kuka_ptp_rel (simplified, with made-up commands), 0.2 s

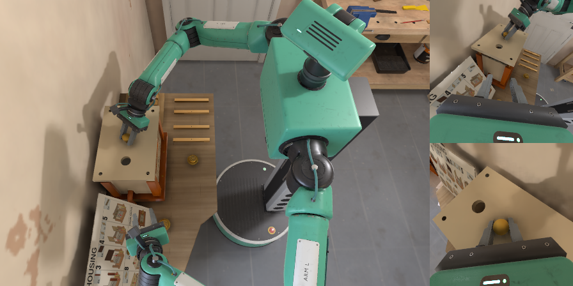R joints 66 29 -73 101 -122 62 20, 645 0 297, 39 47 -79, 76 -65 -1, 31. L joints 83 80 -94 110 -42 44 -69, 546 305 367, 27 -80 -53, -95 -32 0, 40. Torso joints 859. Base. Camera 371 506 1283, -6 -44 -90, -100 3 5

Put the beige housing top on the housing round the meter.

R: PTP_REL {A1 -0.20, A2 -0.13, A3 0.00, A4 -0.27, A5 -0.19, A6 -0.34, A7 -0.10}
R: GRIP(0.0)
L: PTP_REL {A1 -0.05, A2 -0.01, A3 0.01, A4 -0.13, A5 0.12, A6 0.06, A7 -0.15}
